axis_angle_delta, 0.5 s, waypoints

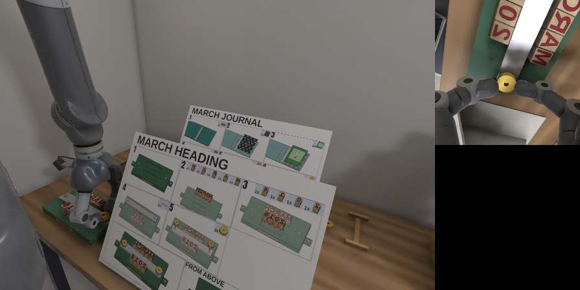R 312 245 842, 0 0 -100, 87 49 0, 19, tips 0 -24 158, 30 119 162, 0 19 160, -30 118 162. Base. Camera 159 -292 1265, 67 62 -42, 69 -73 2

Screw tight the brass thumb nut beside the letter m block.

position: 0.1 -0.2 -0.1; rotation: 0.00 0.00 -1.00 51.6; gripper: 0.5; thumb: 0.0 1.5 -0.8; index: 0.0 -1.4 1.0; middle: 0.0 -2.0 -1.2; ring: 0.0 -1.5 1.0
base: 0.0 0.0 0.0
